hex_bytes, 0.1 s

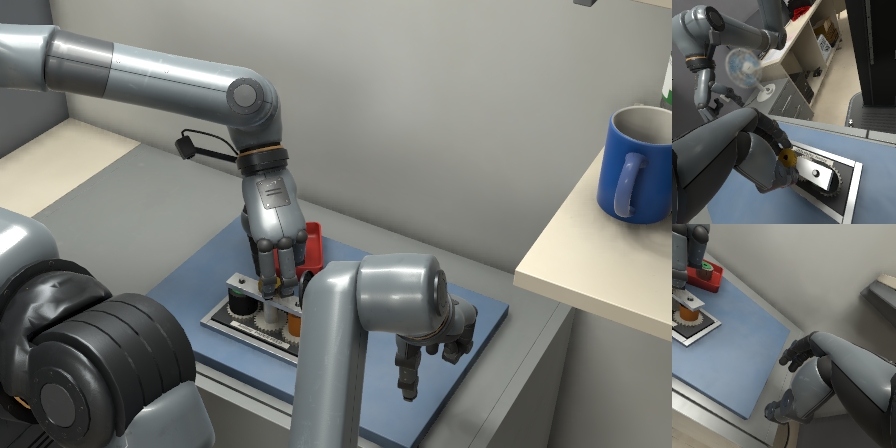R 110 769 787, 0 100 1, 51 -1 86, 60, tips 17 9 124, 27 85 125, 6 85 125, -13 40 67. L -78 778 956, 0 100 1, -37 -1 93, 29, tips 18 -24 124, 26 -69 124, 6 -69 124, -14 -43 56. Camera 885, 1 59 81, 100 -1 0

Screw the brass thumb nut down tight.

7FF7FF8008008008016088008008008008008008008008008008008007FC8037FE8028085B9AF8800800800800800800800800800800802816
